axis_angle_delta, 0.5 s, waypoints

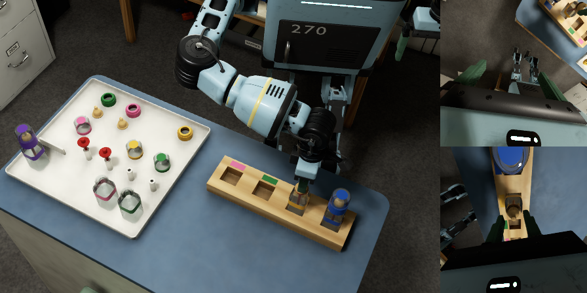R 483 -33 946, 0 0 -100, 98 -19 0, 40. L 273 207 1197, 0 0 -100, 0 -100 0, 110. Base. Camera 1186 -163 2019, -59 -7 -81, -12 99 0

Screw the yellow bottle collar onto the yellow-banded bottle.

right position: -4.9 -7.5 2.1; rotation: -0.01 0.00 1.00 13.7; gripper: 6.2
left position: 0.0 0.0 0.0
base: 0.0 0.0 0.0
